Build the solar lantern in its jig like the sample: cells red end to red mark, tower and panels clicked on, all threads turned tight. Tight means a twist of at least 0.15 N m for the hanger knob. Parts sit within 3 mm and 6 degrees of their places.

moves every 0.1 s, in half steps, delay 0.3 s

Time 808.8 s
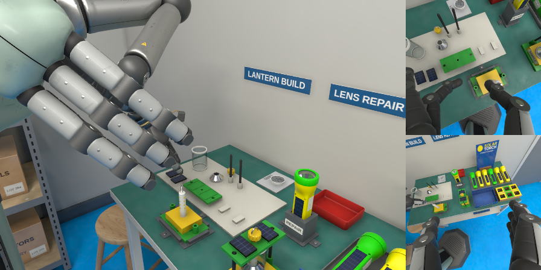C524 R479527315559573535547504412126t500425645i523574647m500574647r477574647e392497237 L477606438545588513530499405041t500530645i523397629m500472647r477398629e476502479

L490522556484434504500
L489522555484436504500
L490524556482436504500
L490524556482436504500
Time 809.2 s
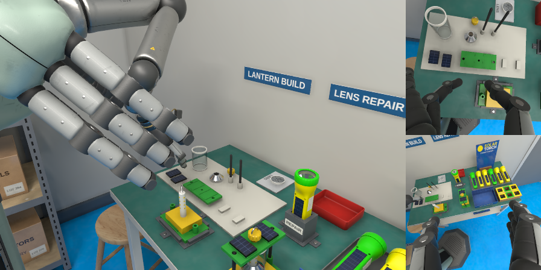C524 R479527315559573535547504412126t500425645i523574647m500574647r477574647e392497237 L475612450534591524572491431041t500530645i523397629m500472647r477398629e470504490

L490524556480436505500e416528582
L490524556480438505500e409530574
L489528559480436505500e408532566
L488530557480438505500
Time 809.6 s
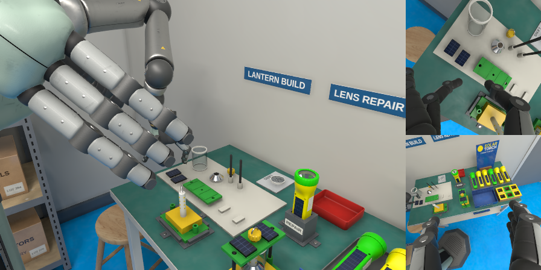C524 R479527315559573535547504412126t500425645i523574647m500574647r477574647e392497237 L473617462519595523596487474041t500530645i523397629m500472647r477398629e455508506

L486534563480436505500
L488536562480438505500
L487542560483444506500
L488546553485452505500
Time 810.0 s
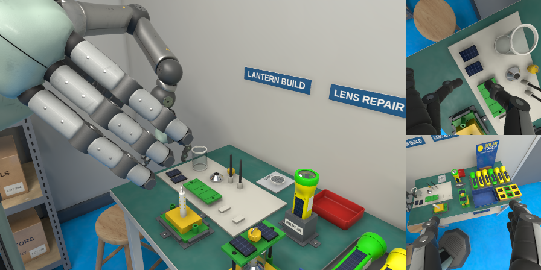C524 R479527315559573535547504412126t500425645i523574647m500574647r477574647e392497237 L471624475505599514597492524041t500530645i523397629m500472647r477398629e436513518

L491546536490466503500
L495540516496482500500
L497522504498492501500
L497506499
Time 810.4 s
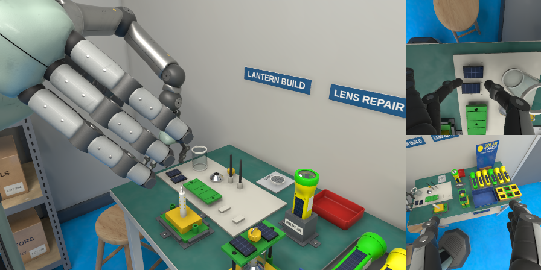C524 R479527315559573535547504412126t500425645i523574647m500574647r477574647e392497237 L468634486498600504582500557041t500530645i523397629m500472647r477398629e427515521

hold
hold
hold
hold
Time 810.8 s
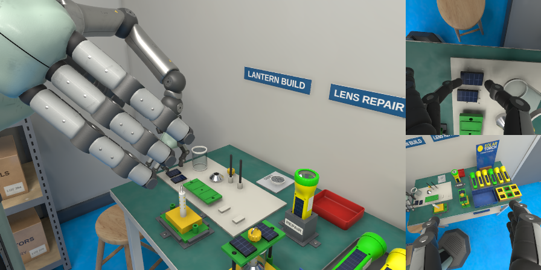C524 R479527315559573535547504412126t500425645i523574647m500574647r477574647e392497237 L468637487497600503580501560041t500530645i523397629m500472647r477398629e428516521

hold
L499498498
hold
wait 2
L498500496504500503500
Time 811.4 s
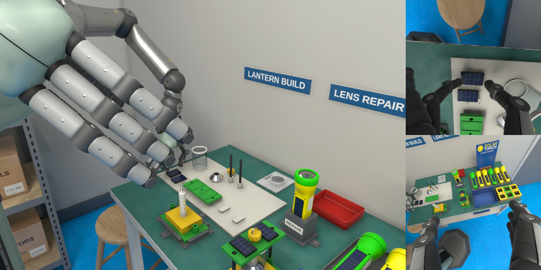C524 R479527315559573535547504412126t500425645i523574647m500574647r477574647e392497237 L468637487497600503580501560041t500530645i523397629m500472647r477398629e429516521

L499504494507498505500e530508488
L499506494511498508500
L499506494510498506500
L500508496506498504500
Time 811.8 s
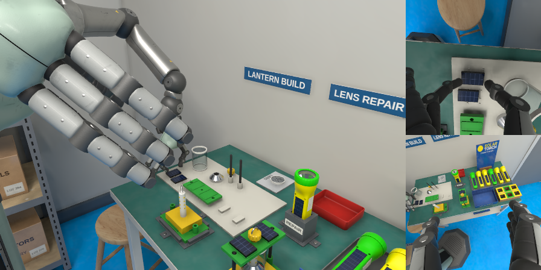C524 R479527315559573535547504412126t500425645i523574647m500574647r477574647e392497237 L468638486495600505580501560041t500530645i523397629m500472647r477398629e431516520

L497510499
L496506502
L498504501
hold
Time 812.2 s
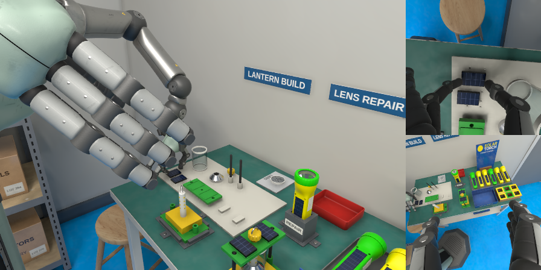C524 R479527315559573535547504412126t500425645i523574647m500574647r477574647e392497237 L468640485492599510579500561041t500530645i523397629m500472647r477398629e437518517

hold
hold
hold
L497500499
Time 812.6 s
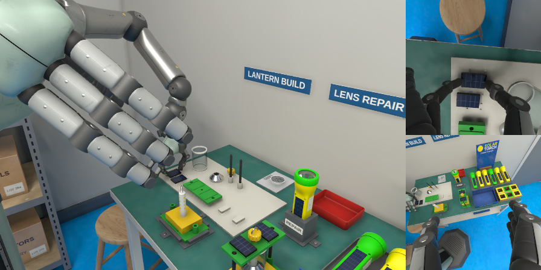C524 R479527315559573535547504412126t500425645i523574647m500574647r477574647e392497237 L468640486492599510579501561041t500530645i523397629m500472647r477398629e437518517

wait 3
Lt500497500m500503500
L498500501t500495500m500505500
Lt500501500
Lt500501500m500505500
Lm500505500
Lm500506500
hold
Lm500506499
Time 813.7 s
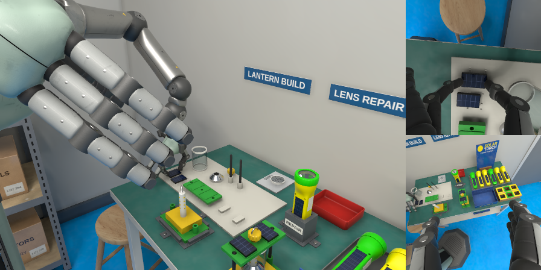C524 R479527315559573535547504412126t500425645i523574647m500574647r477574647e392497237 L468640485492599510579501561039t500531645i523397629m500474647r477398629e437518517

Lm500507499
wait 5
Lm500502499
Lt500496499i500501501m500508498r500501501
Lt500493498i500504504m500513496r500505504
Lt500491498i500506505m500516495r500506505
Li500506505m500513496r500506505
Li500506505r500506505
Li500506505r500506505
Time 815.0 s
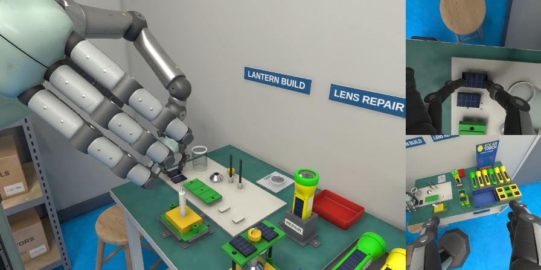C524 R479527315559573535547504412126t500425645i523574647m500574647r477574647e392497237 L468640485492599510579501561031t500528644i523399630m500479646r477400631e437518517

Li500507505r500507505
Li500507505r500506504
L499492498501500497500
L503478492502500495500i500504503r500504502
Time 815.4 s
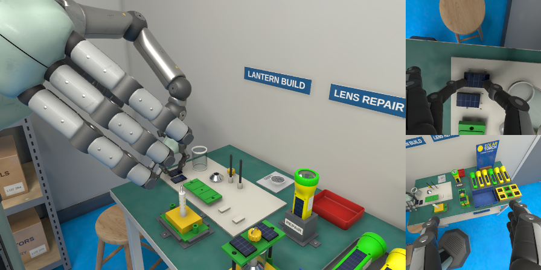C524 R479527315559573535547504412126t500425645i523574647m500574647r477574647e392497237 L468640485492599510579500561030t500528644i523406636m500479646r477407637e437518517

L515468477505500484500
L530468452509502469500i500501500r500504502
L544472431506502466500i500499499r500505502
L555474422493502477500
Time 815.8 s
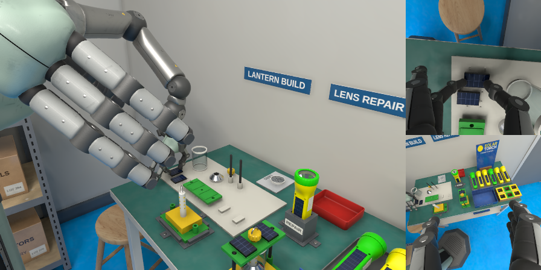C524 R479527315559573535547504412126t500425645i523574647m500574647r477574647e392497237 L470638484495599511579497561030t500528644i523412641m500480646r477413641e436517518

L559482426483502497500r500505502
L555490435480500519500r500504502
L542500450483500524500
L526510467488500517500
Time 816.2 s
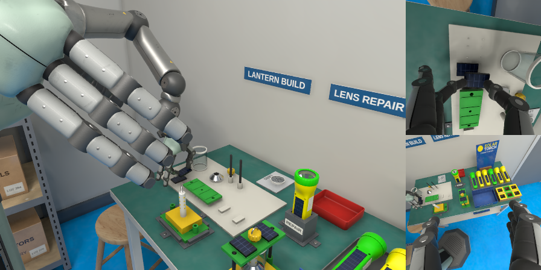C524 R478527315559573535547504412126t500425645i523574647m500574647r477574647e392497237 L480632470514598510578483560030t500528644i523416643m500480646r477419643e442518514

L508514485495500509500
L500508496
hold
hold
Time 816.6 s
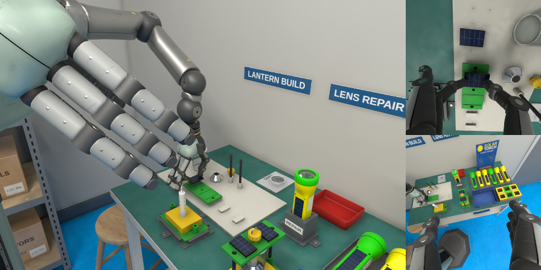C524 R479527315559573535547504412126t500425645i523574647m500574647r477574647e392497237 L488633460500600500579500561030t500528644i523416643m500480646r477422645e452519508

hold
L499502498499500498500
L498504496
L496506497501500497500
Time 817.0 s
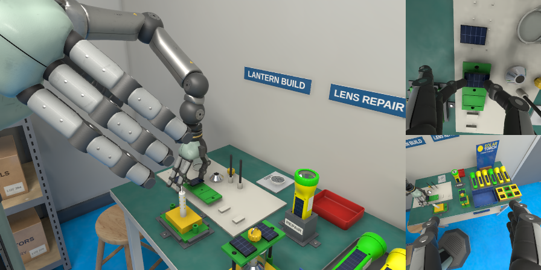C524 R478527315559573535547504412126t500425645i523574647m500574647r477574647e392497237 L488634460500600500579500561030t500528644i523416643m500480646r477422645e452519508

L497508499
L497512499
L497512499
L498514501
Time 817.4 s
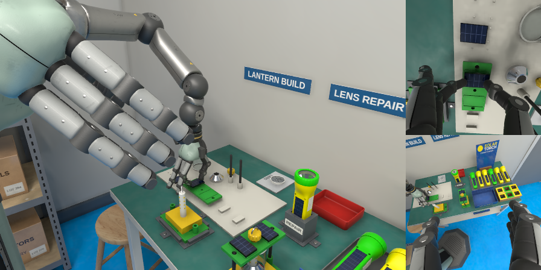C524 R479527315559573535547504412126t500425645i523574647m500574647r477574647e392497237 L488635459501600500579499561030t500528644i523416643m500480646r477422645e452520507

L498522501
L498526501
L499530503
L499530503
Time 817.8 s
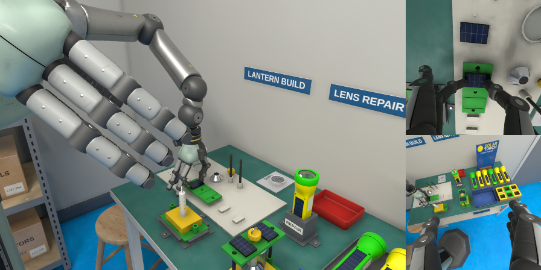C524 R478527315559573535547504412126t500425645i523574647m500574647r477574647e392497237 L488636459502600500579499561031t500529644i523416643m500480645r477422645e453521507

hold
L499520503
L499510503
L499502503
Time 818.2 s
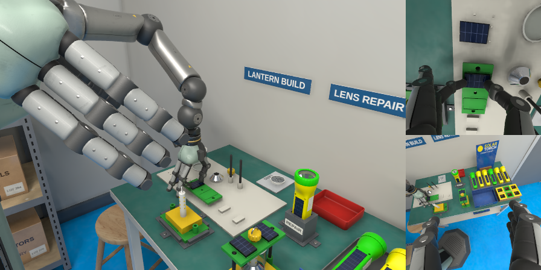C524 R478527314559573535547504412126t500425645i523574647m500574647r477574647e392497237 L488637459503600501579498561031t500529644i523416643m500480644r477422645e453521507

L499496503
L496496502e502494499
Le504492498
L496498500
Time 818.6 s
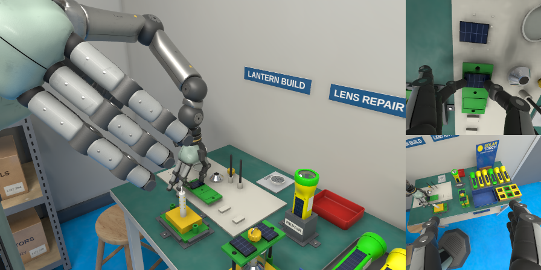C524 R479528315559573535547504412126t500425645i523574647m500574647r477574647e392497237 L489636459502600500579499561031t500529644i523416643m500480645r477422645e453521507

hold
hold
L498496501
L498494501t500497500i500492495m500504499r500494497
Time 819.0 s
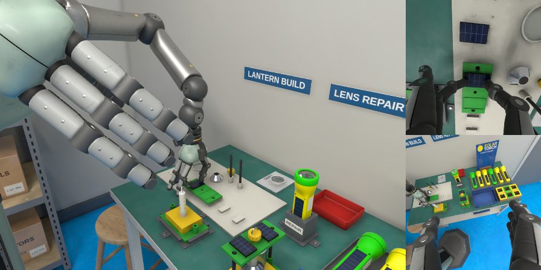C524 R479527315559573535547504412126t500425645i523574647m500574647r477574647e392497237 L488636459501600500579499561030t500529644i523416643m500480645r477422645e453520507

L498494501t500504500i500486490m500492500r500484491
Lt500509500i500488491m500484501r500481489
Lt500510500i500487489m500483501r500484489
Li500489491m500489501r500489491
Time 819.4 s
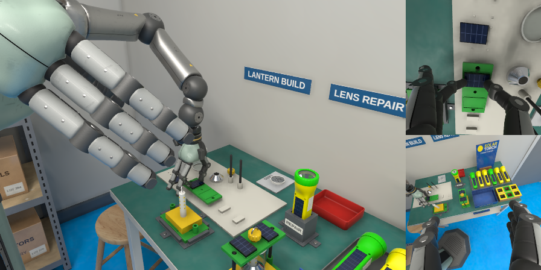C524 R479527315559573535547504412126t500425645i523574647m500574647r477574647e392497237 L488636459501600500579499561030t500529645i523413641m500480646r477419644e453519507

Lt500504500r500495496
Lr500497498
L498496501t500498500i500498498m500502500r500495495
L495482503500500496500t500495500m500505500
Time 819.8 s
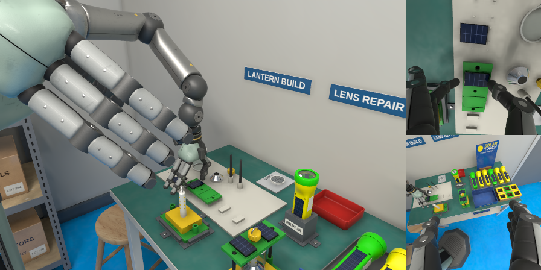C524 R479527315559573535547504412126t500425645i523574647m500574647r477574647e392497237 L488635459501600500579499561054t500537644i523402633m500465647r477403634e452519507

L486470512502502490500r500497497
L464476536505502484500t500495500m500505500
L444488559508500480500t500496500m500504500
L437502567502500499500m500505499r500501501
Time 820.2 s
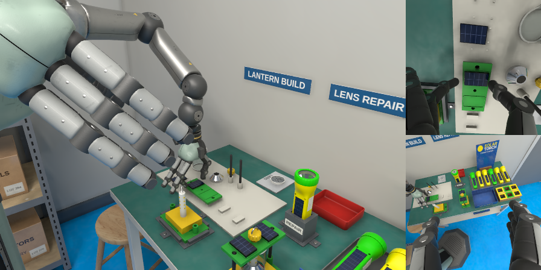C524 R479527315559573535547504412126t500425645i523574647m500574647r477574647e392497237 L488633460503600500579497561051t500536645i523399631m500467647r477399630e449518510

L446512562495502518500t500499500i500497497m500501500r500500501
L469524540495502521500m500501500
L487530518495500513500t500496500i500498498m500506499r500502502
L496520504496500506500t500499500i500497497m500499500r500501500
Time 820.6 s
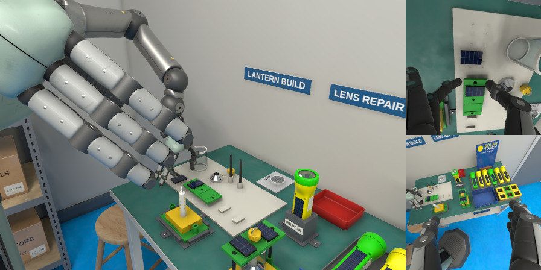C524 R478527315559573535547504412126t500425645i523574647m500574647r477574647e392497237 L477632472508600502579492560042t500532645i523400632m500472646r477398629e434517519

Li500497497m500499500r500498498
Li500497498
Lr500497498
Li500496496r500497497
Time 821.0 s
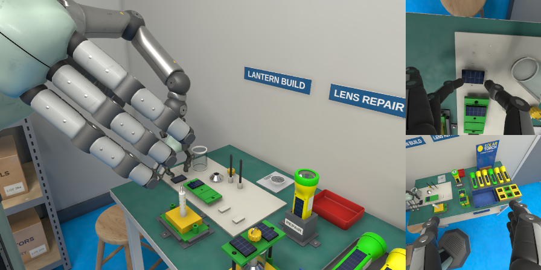C524 R479527315559573535547504412126t500425645i523574647m500574647r477574647e392497237 L474637476499600499580501560038t500530645i523401632m500474646r477400632e435517518

L499502498i500498498r500498498
L499504498
L499506498
L497508499
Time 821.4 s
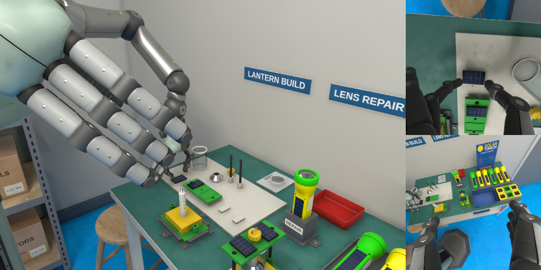C524 R478527315559573535547504412126t500425645i523574647m500574647r477574647e392497237 L473636476500600499580501560040t500530645i523398630m500472646r477398630e435518518

L497510499
L497510499
L497508499
L497506499
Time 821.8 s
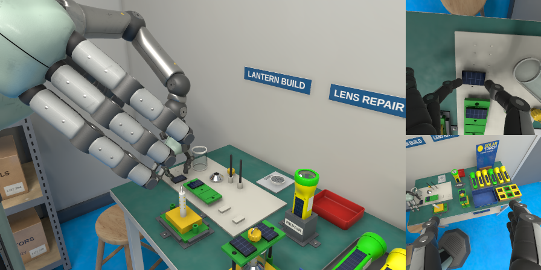C524 R479527315559573535547504412126t500425645i523574647m500574647r477574647e392497237 L473638476499600499580501560040t500530645i523398629m500472646r477397629e436518518

hold
L498500501
hold
hold
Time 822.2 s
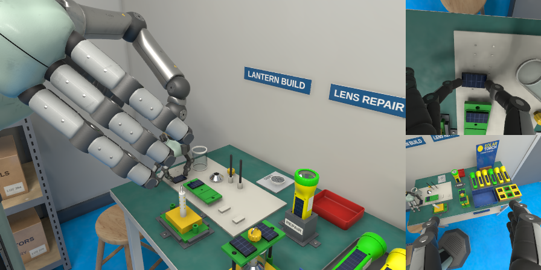C524 R479527315559573535547504412126t500425645i523574647m500574647r477574647e392497237 L473640475499600499580501560040t500530645i523398629m500472646r477397629e437519517

L499500498
L499502498
hold
L498500501
hold
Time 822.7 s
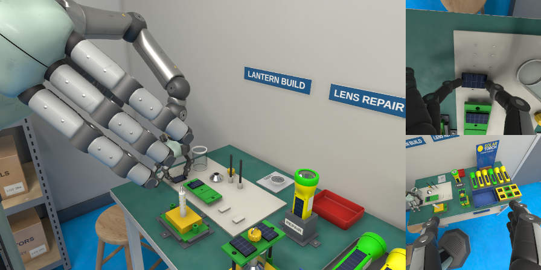C524 R479527315559573535547504412126t500425645i523574647m500574647r477574647e392497237 L473641475499600499580501560041t500530645i523398629m500472646r477397629e437519517

hold
Lt500499500m500501500
Lt500496500i500502502m500507499r500502502
Lt500495499i500506505m500508498r500506505
Lt500495499m500508498
Lt500494499i500506505m500509498r500506505
Lt500494499i500506505m500509499r500506505
Lt500495499i500507505m500507499r500506505
L498498501t500494499i500506505m500508498r500506505
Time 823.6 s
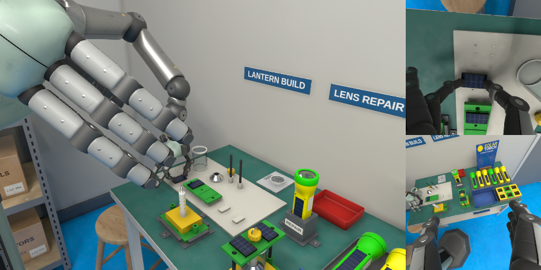C524 R479527315559573535547504412126t500425645i523574647m500574647r477574647e392497237 L473640475500600499580501560034t500528644i523403633m500476645r477402633e437519517

L499484498503500496500r500504503
L504468494505500491500i500505503
L518454473507498479500
L532452453510500466500
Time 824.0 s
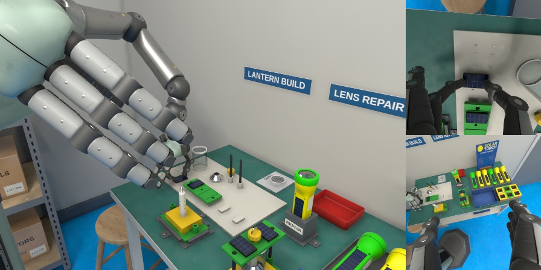C524 R479527315559573535547504412126t500425645i523574647m500574647r477574647e392497237 L473640476500600500580500560031t500526644i523409639m500478645r477409638e436519518

L549458438507500465500i500503502r500501501e530496488
L558470429501500475500i500504502
L567480424494500496500
L568490426490500516500
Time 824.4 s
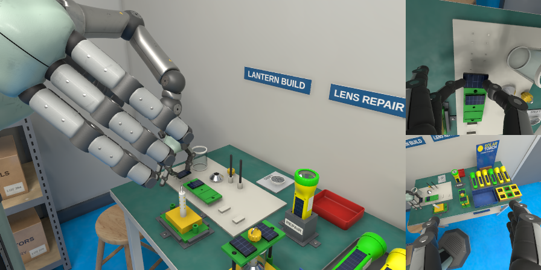C524 R478527315559573535547504412126t500425645i523574647m500574647r477574647e392497237 L479631469518598505578482560031t500526644i523414641m500478645r477410639e437517517

L564504435490500529500i500502501
L548518447492500533500
L528528466495500525500
L509530487497500513500
